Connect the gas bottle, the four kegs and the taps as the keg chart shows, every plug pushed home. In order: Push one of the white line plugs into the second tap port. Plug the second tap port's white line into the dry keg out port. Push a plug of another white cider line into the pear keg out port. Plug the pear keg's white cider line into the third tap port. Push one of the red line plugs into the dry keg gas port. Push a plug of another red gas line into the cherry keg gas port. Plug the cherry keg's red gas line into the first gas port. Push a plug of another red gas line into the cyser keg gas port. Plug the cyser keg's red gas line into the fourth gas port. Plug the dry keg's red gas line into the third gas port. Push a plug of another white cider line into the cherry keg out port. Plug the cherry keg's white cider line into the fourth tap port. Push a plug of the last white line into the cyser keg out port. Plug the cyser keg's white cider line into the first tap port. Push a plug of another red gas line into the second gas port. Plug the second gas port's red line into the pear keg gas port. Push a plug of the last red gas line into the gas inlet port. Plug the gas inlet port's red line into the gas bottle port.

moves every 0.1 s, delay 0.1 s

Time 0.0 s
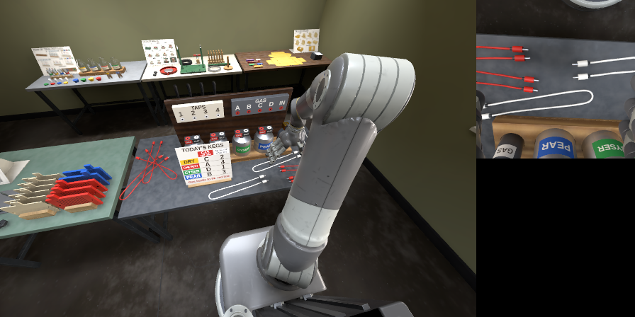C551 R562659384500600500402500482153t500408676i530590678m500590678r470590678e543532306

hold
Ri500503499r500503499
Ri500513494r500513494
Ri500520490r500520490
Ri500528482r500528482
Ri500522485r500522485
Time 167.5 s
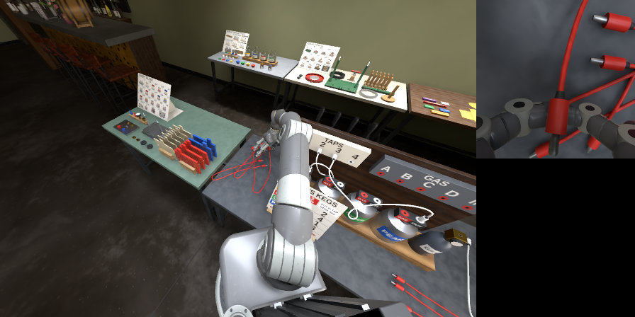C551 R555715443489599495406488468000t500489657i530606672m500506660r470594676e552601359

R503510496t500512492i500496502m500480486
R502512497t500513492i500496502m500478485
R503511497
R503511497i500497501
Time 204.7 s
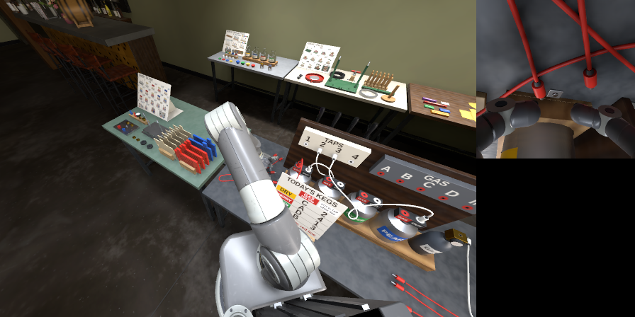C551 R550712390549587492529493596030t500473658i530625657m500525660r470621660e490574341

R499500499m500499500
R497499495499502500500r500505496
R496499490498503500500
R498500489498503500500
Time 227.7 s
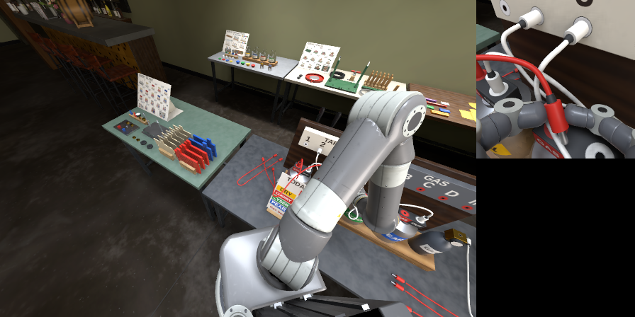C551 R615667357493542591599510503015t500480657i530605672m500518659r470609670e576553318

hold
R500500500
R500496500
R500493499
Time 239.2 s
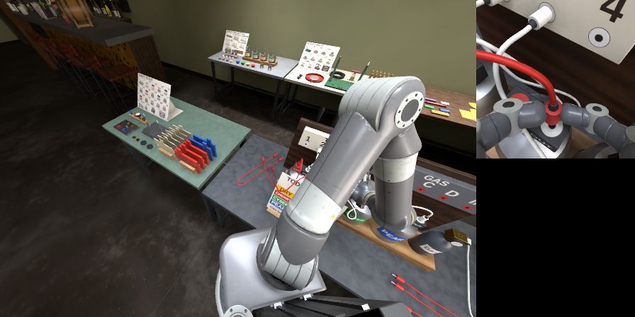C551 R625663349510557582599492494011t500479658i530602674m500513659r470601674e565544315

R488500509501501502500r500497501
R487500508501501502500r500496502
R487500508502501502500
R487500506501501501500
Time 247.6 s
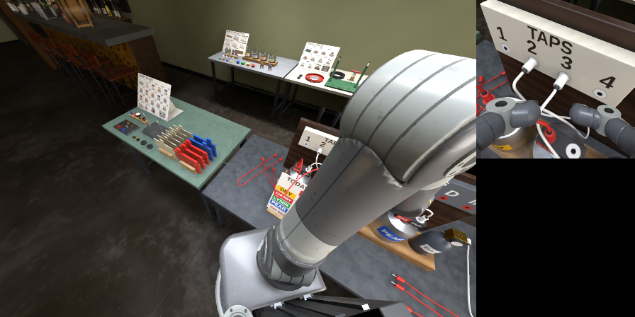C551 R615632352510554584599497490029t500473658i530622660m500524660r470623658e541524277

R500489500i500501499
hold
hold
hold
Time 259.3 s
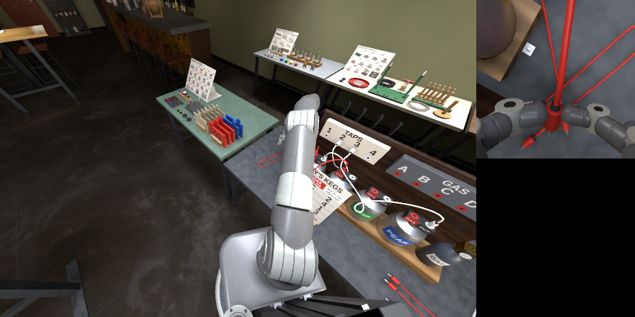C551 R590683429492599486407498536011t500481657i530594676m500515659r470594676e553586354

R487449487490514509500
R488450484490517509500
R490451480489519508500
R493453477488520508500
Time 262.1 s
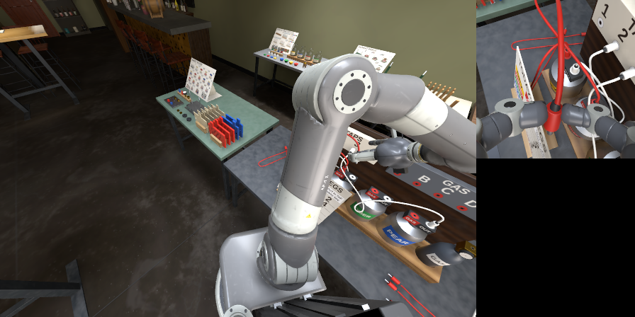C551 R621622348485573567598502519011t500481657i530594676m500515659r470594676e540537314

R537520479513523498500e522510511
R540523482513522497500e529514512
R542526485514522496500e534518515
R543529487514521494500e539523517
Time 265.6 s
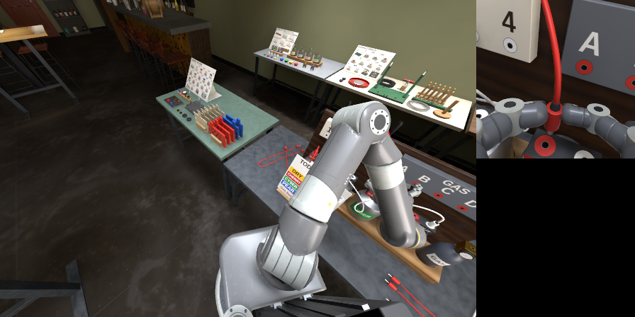C551 R664656338552528581585490449011t500481657i530594676m500515659r470594676e578567332

R500514501
R499514501
R499510501
R499507500
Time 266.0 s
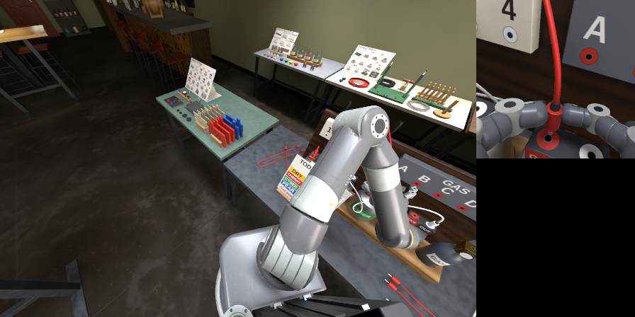C551 R664661339552527581585491449011t500481657i530594676m500515659r470594676e581572333

R500506500
R500506500
R500506500
R500506500
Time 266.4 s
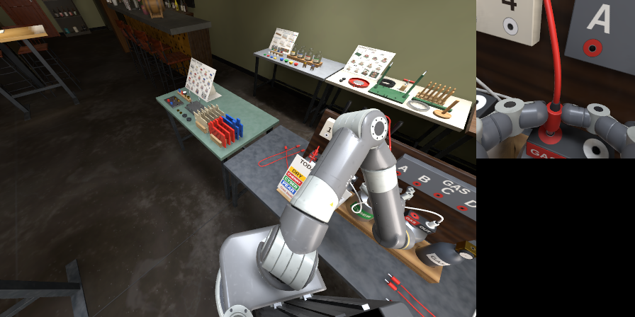C551 R664664339552527581585490449011t500481657i530594676m500515659r470595676e583574333

R500506500
R500506500
hold
hold
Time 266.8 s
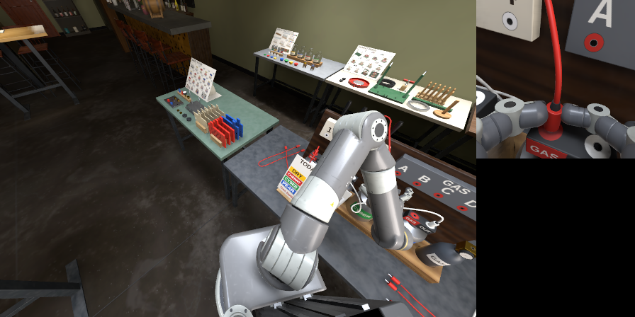C551 R664666339552527581585490449011t500481657i530594676m500515659r470595676e584575333

hold
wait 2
Rt500514492
R500501501500500501500t500510494i500508496m500484491r500508497
R499500501495500504500t500503498i500520489m500496497r500519490
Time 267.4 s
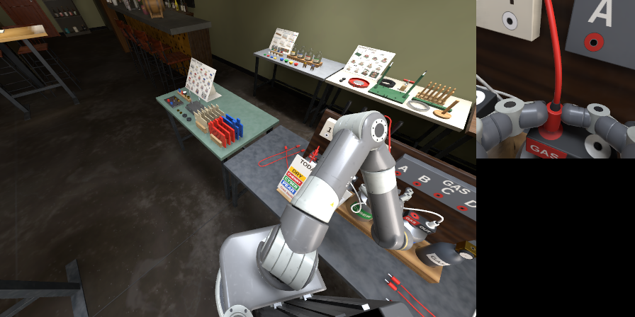C551 R664666339552527581585491449011t500481657i530595676m500515659r470595676e584575333

R499500501489500506500t500497500i500524486m500505500r500523486
R500500500487500507500t500496501i500520487m500506501r500519487
R500500500487500507500i500513490m500506501r500517487
R501499500486500508500i500507494r500513488
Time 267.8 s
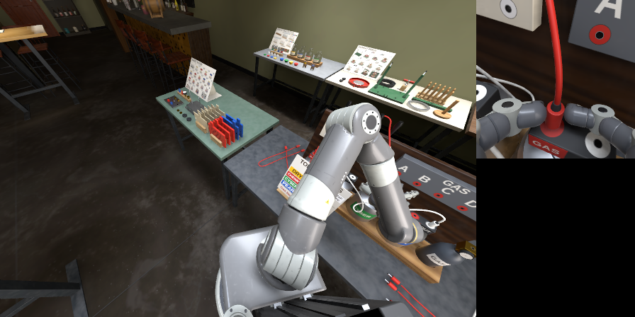C551 R664667339548544576586491451018t500478658i530620661m500519660r470618662e577571335

R500498500486500508500t500499500m500501500r500510490
R500499500486500507500r500507494
R501499500487500506500m500499500
R501499500492500504500r500503498
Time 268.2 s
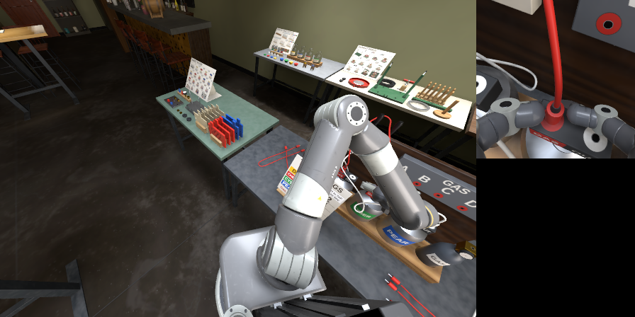C551 R664667339541564565588492453022t500477658i530624657m500522660r470628653e568567338

hold
Rr500499501
Rt500504500m500496500r500497504
Rt500505500m500495500r500496504
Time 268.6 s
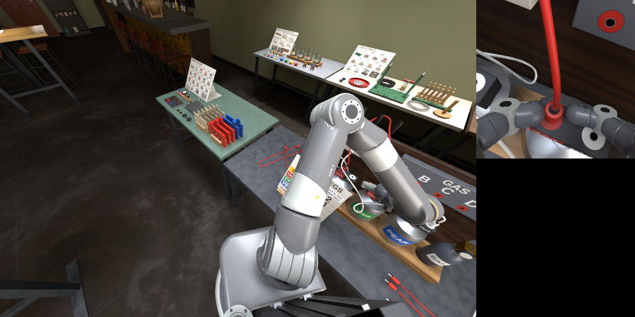C551 R664667338540568562588492453021t500477658i530625657m500521660r470629653e565567339

Rm500495500r500496503
Rt500499500m500495500
Rt500502499m500495498
Rt500508496i500497503m500487493r500499500
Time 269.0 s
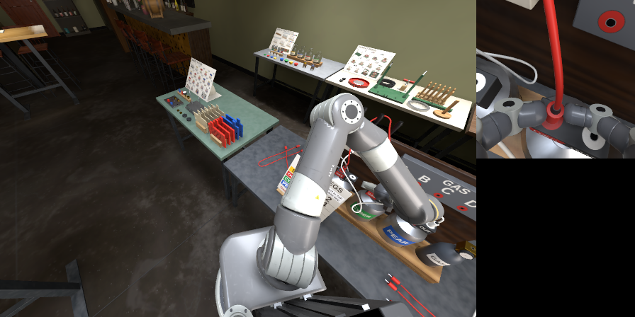C551 R664667338540568562588492453015t500479658i530625657m500517661r470621660e565567339

Rt500515492i500493506m500479487r500497502
Rt500516491i500491508m500478486r500495504
Ri500492506r500495504
R500498499i500492506m500478487r500497502
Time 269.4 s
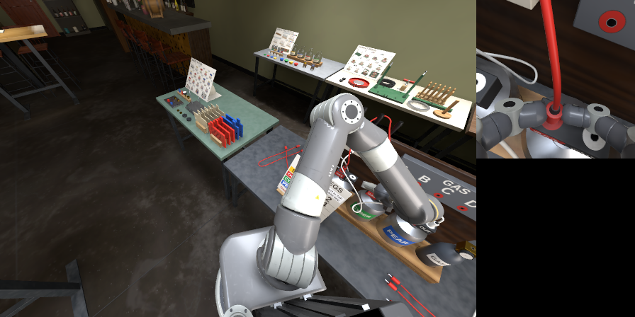C551 R664667338540568562588492453011t500480658i530616665m500515659r470612668e566567339

R500497499i500493505r500497502
R500493500
R500488499t500516491r500497502e496496499
R500484499
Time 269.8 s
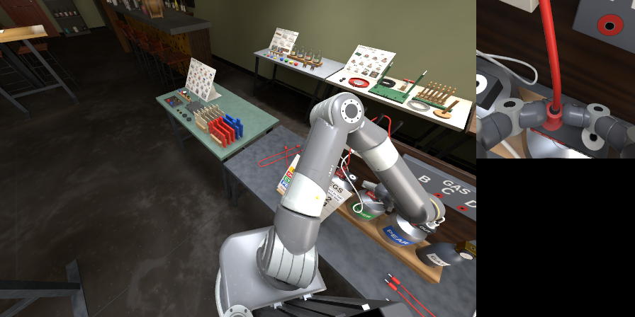C551 R664665338540567562588492453011t500480658i530607671m500514659r470609670e565566339

R500484500
R500484500i500502499r500498501
R500487500
R500492500
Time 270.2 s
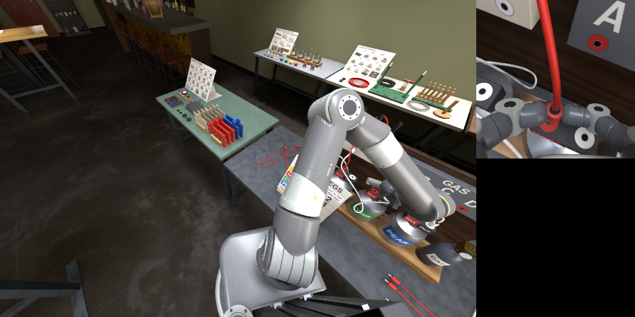C551 R664658338540568562588492453011t500481658i530607671m500515659r470606671e562563337

Rr500497501
hold
Rr500496502
Rr500495503
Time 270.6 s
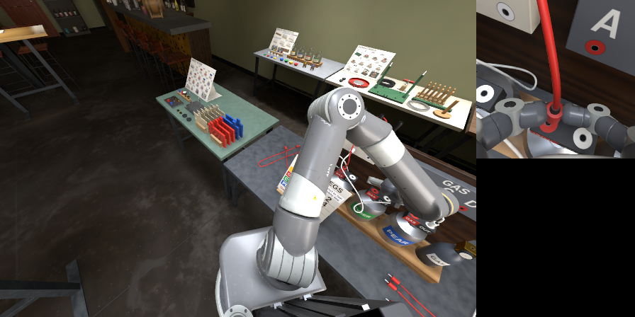C551 R664657338540568562588492453011t500481658i530608670m500515659r470602673e561561337

hold
R500499500
R499491500499499500500
R498481499498498500500
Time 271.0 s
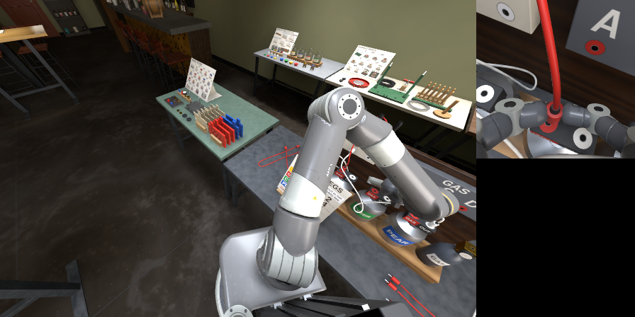C551 R664656338539568562588491453011t500481658i530608670m500515659r470598675e560561336

R495472496493496500500
R492468492487492500500e479485494
R489469490483489500500
R486474487481488500500
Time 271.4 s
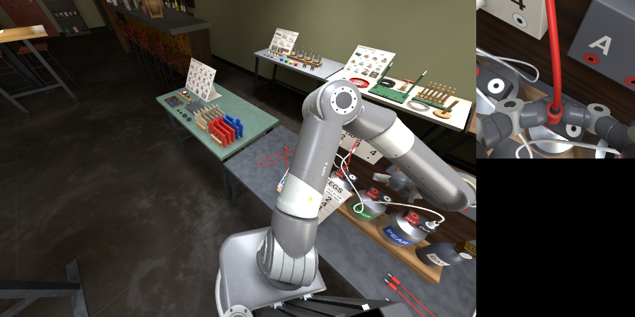C551 R661644336535576555592485463011t500481658i530608670m500515659r470598676e554555334

R485480486480487499500
R485484486479485499500
R486487487478484500500
R487489489478484500500e485503506
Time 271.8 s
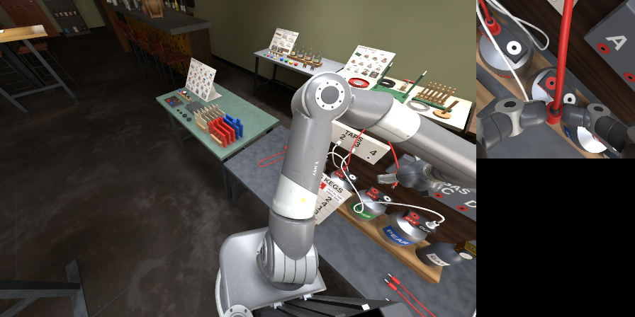C551 R654636329526589536596476488011t500481658i530608670m500515659r470598676e545551332

R489492491479484499500
R490494494479483499500
R493494496479483499500
R495494498479483500500
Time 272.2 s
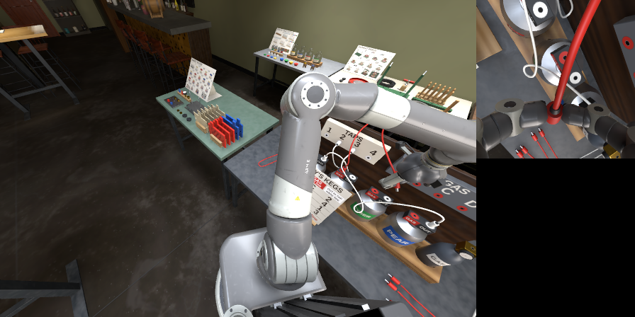C551 R649633325522597512595476520011t500481658i530608670m500515659r470598676e539552335

R496494501480482500500
R498495502481481500500e492509509
R500495503482481499500
R502495505482481499500
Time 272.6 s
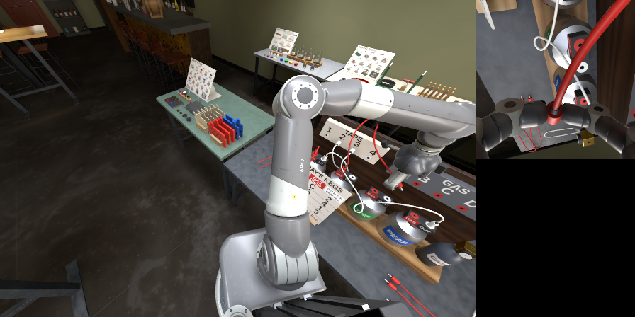C551 R648630325523596487583487554011t500481658i530608670m500515659r470598676e534556339

R502496506483480499500
R504497507484479499500
R504497507484479499500
R505498508485479499500e491507506
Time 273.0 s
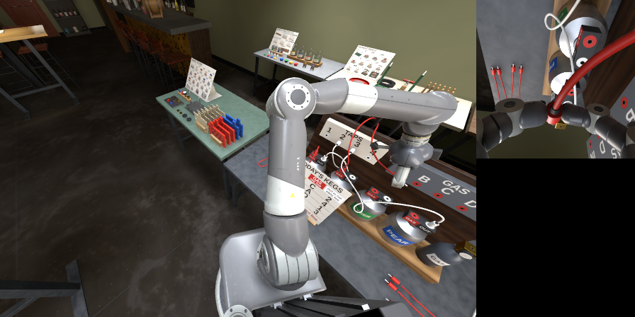C551 R650629327529592473565501576011t500481658i530608670m500515659r470598676e532558340

R506500509486478499500e490506504
R506501508487478498500e489502501
R506502507488477498500e487499499
R506504507489477498500
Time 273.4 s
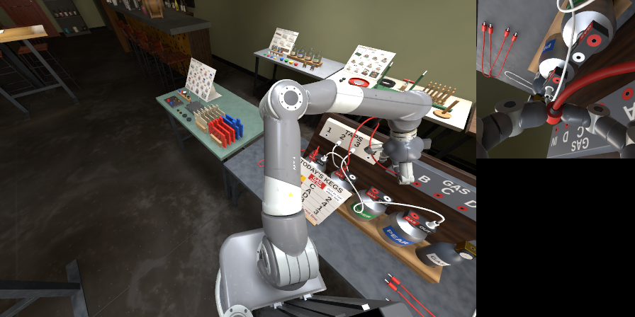C551 R653628330541585467536519591011t500481658i530608670m500515659r470598676e527560341

R506507506490477497500
R506509505490476496500
R505511504490476496500
R505514502491476496500
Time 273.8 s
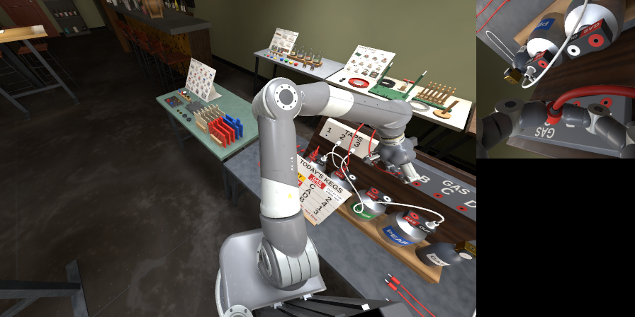C551 R656632333556578471503533594011t500481658i530608670m500515659r470598676e523557339

R505518501492475496500
R505520499492475495500
R506522498492475495500
R507524498492476495500
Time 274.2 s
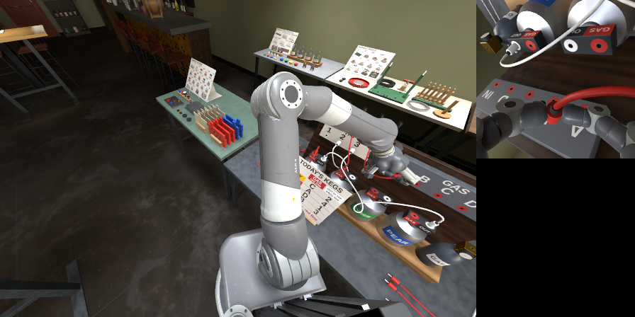C551 R659639334568571483473546584011t500481658i530608670m500515659r470598676e521552334

R508524498492477495500
R509522500493478495500
R510520501495480495500
R512519500496482495500
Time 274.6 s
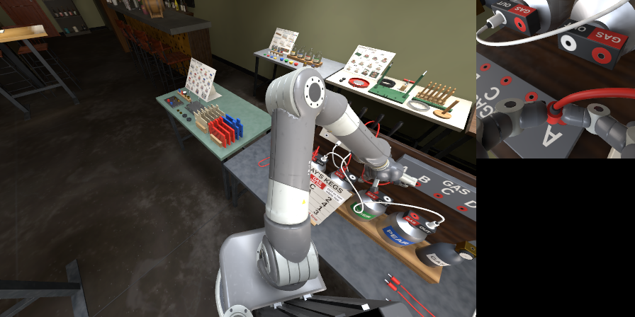C551 R664649336575566498453556568011t500481658i530608670m500515659r470598676e530547330

R513516500496485496500
R512513500496488497500
R509510499497491497500
R506508497
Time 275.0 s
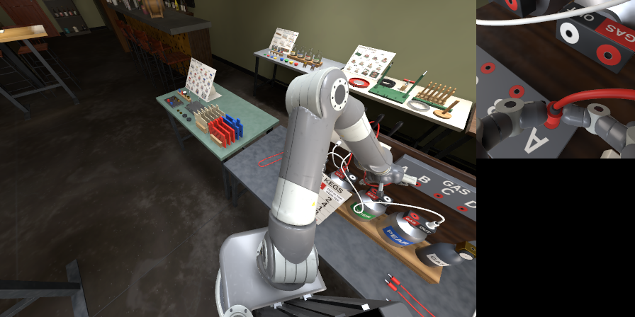C551 R670654340577564506445560559011t500481658i530608670m500515659r470598676e541546328

R503505495
hold
hold
R499504494499496497500
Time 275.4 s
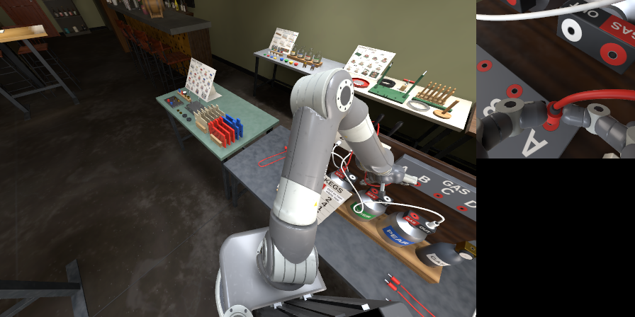C551 R672654340577564507445560558011t500481658i530608670m500515659r470598676e543547328

hold
hold
R504504495498495496500
R509505498497494495500
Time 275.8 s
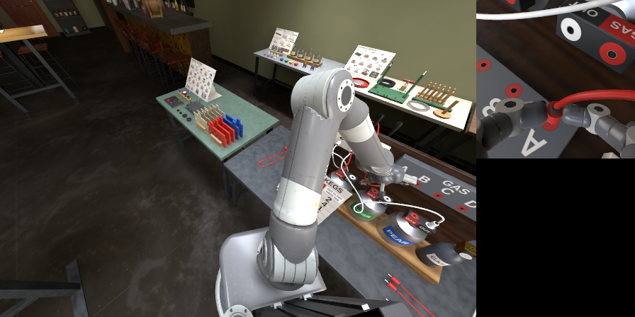C551 R672654341577564508444560557011t500481658i530608670m500515659r470598676e544546327

R511506500
R510505501498496496500
R508503501
R505501501
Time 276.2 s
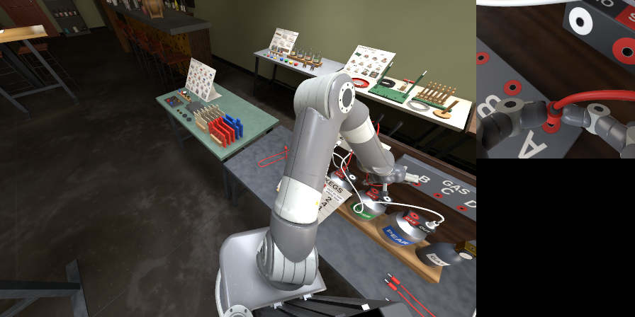C551 R677656343578561509444563554011t500481658i530608671m500515659r470598676e547550330

R505501501
R505501501500498498500
R504501502
R504500503
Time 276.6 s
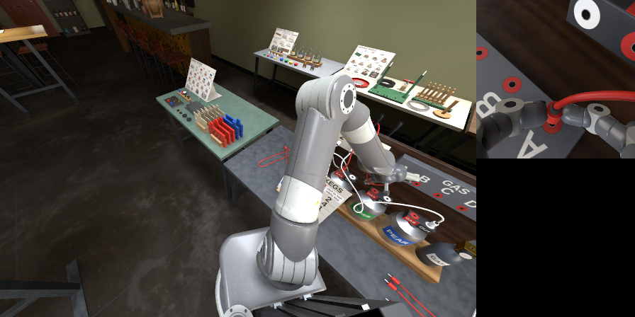C551 R678656344579561510444564553011t500481658i530607671m500515659r470598676e548550331

R504500504
R506500505
hold
hold
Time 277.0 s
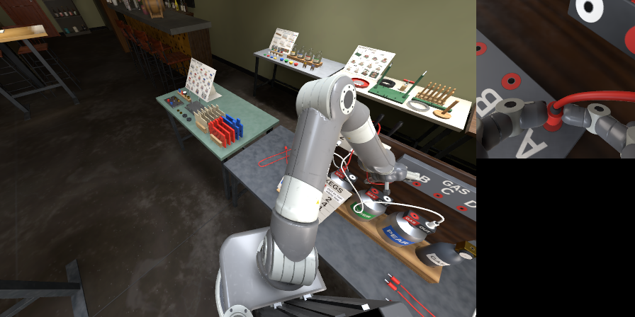C551 R680656345579560510444564553011t500481657i530607671m500515659r470598676e549551331

R505501502
R507501504
R508501506
R508501506
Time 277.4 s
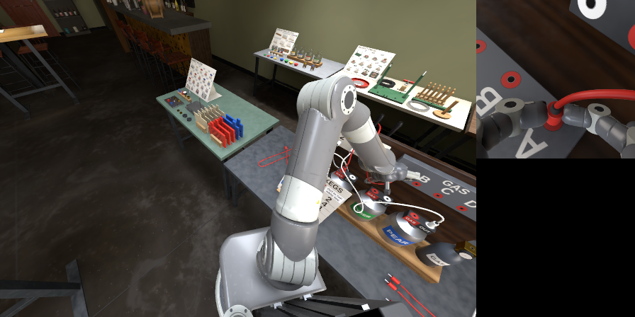C551 R681656346579560510444564552011t500481657i530607671m500515659r470598676e550551332

R509501508
R510501509
hold
hold
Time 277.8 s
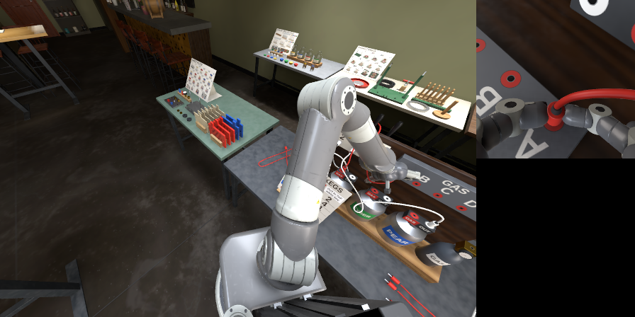C551 R682655347579560510445564553011t500482656i530607671m500516658r470598676e551552333

R505501504
R501501500
R501501499
hold
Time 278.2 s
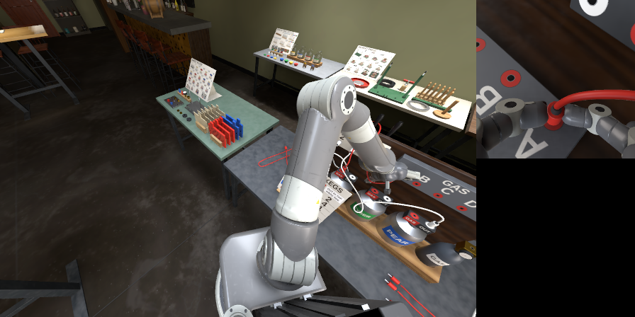C551 R681655346579560511444565552011t500481657i530607671m500516658r470598676e550552332

hold
R500502499
R499502497t500514493r500501499
R499501497t500510495i500505496m500483492r500507496
R499501497t500503498i500512491m500495498r500515491
Rt500497500i500511492m500503501r500525483
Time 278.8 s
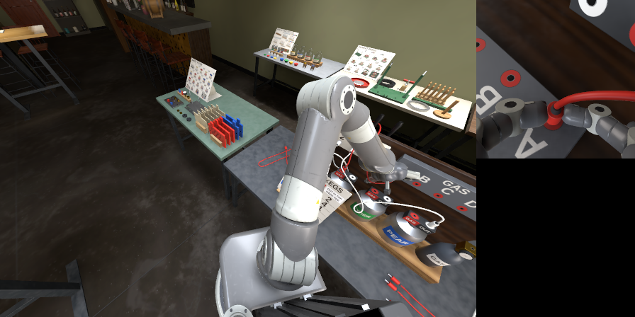C551 R680655346579560511444565552012t500481657i530608670m500516659r470601674e549551332

Rt500496501i500512491m500504501
Rt500496501i500512490m500503501r500512491
R499501497i500511490m500502500r500505496
R496501495t500499500i500510490e499497496
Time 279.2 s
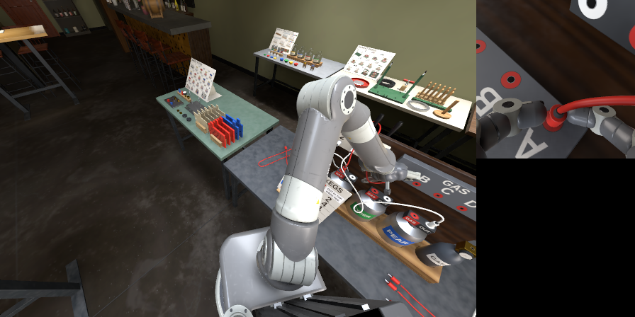C551 R680656345579560511444564552020t500478658i530621660m500521661r470623659e549551332

R492501493i500508492
R491501491i500508491m500499499
R492502492i500507492m500498499
R494502494t500505500i500503497m500499499
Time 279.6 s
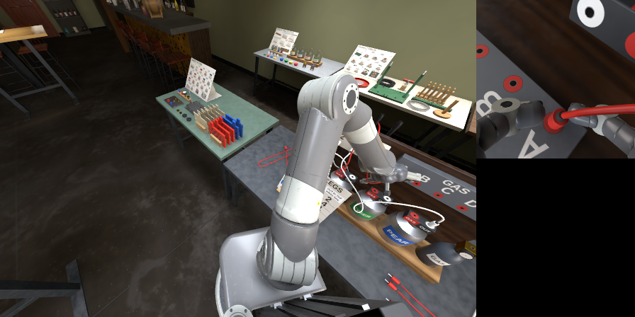C551 R678655343579560511444564553022t500477658i530624658m500522661r470625657e548550330

Ri500501499
hold
R495503497t500503500
Rt500503500
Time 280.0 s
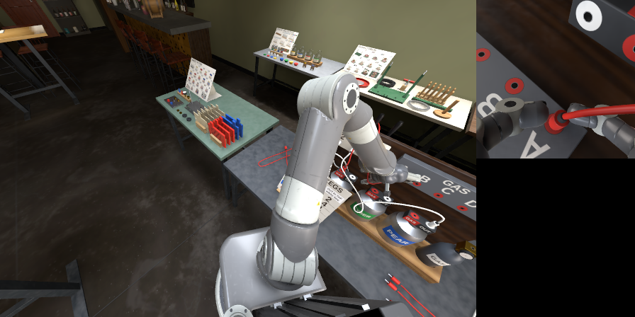C551 R678655343579561510444564553017t500482658i530620662m500522660r470625657e548549329

hold
Rt500503500
Rt500503500
Rt500503500
Rt500503500
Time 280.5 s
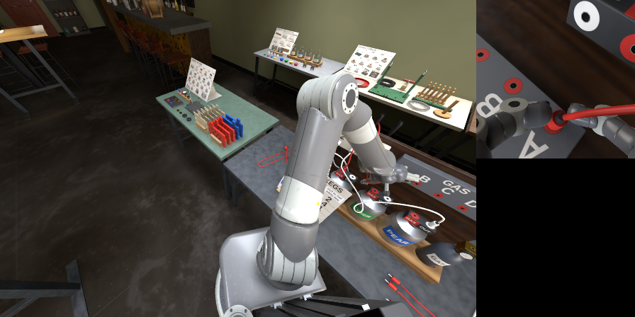C551 R678655343579561510444564553014t500485658i530619662m500522660r470625657e548549330

Rt500503500
hold
Rt500503500
hold
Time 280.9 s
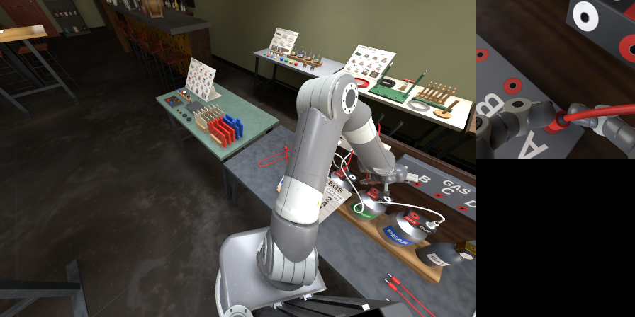C551 R677655343579561510444564554011t500488658i530620661m500523660r470625657e548549330

Rt500499500
Rt500502497i500503497m500491496r500498502
Rt500508494i500499500m500482491r500494505
Rt500512492i500496503m500476487r500493506
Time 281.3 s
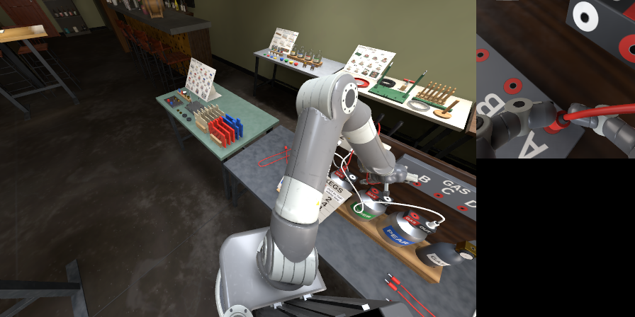C551 R677655343579561510444564554010t500489658i530619662m500522660r470624657e548549330

R499501497i500495504r500492506
R500501499t500512493i500496503r500492506
R502502501t500512493i500498501r500492506
R504502503i500498501r500492505
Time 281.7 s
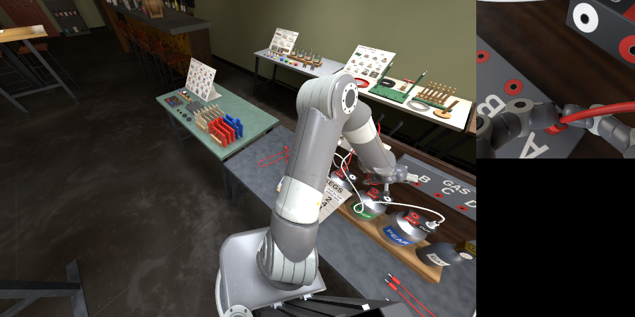C551 R678655343579561509444563554004t500490656i530611669m500517658r470615665e548549330

R505501504i500499501r500492505
R506501506i500496502r500492505
R507501507m500480490r500492505
R507501507
